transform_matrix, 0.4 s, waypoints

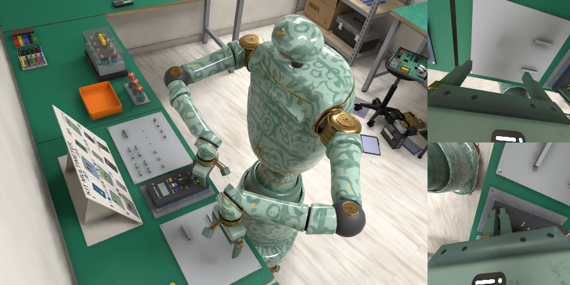R 419 20 861, 0 0 -100, 85 53 0, 8. L 497 279 927, 0 0 -100, -4 -100 0, 110. Base. Camera 880 688 1953, -40 -55 -73, -85 52 8
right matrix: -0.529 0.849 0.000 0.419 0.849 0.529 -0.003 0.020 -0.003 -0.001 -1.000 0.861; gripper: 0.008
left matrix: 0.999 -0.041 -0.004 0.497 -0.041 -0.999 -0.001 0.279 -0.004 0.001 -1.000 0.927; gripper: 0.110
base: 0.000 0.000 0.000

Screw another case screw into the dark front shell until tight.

right matrix: 0.084 0.996 0.002 0.423 0.996 -0.084 -0.007 0.022 -0.007 0.002 -1.000 0.862; gripper: 0.000
left matrix: 0.999 -0.041 -0.002 0.497 -0.041 -0.999 -0.002 0.278 -0.002 0.002 -1.000 0.927
